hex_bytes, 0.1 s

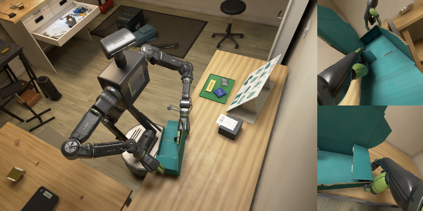R -140 1208 479, 13 99 5, 77 -7 -64, 59, tips 16 18 125, 22 94 124, 7 90 125, -10 41 66, -21 39 59. L 11 1281 702, -7 93 -37, 12 38 92, 0, tips 21 -86 80, 28 -142 99, 6 -40 64, -10 -38 58, -22 -38 54. Base. Camera 2138, -8 79 60, 99 11 0

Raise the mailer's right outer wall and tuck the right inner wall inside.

8008008008077F7806948800800800800800800800800800800800800800800800800800800800800800FFF800800800800800800800800800800800800800800800800800800
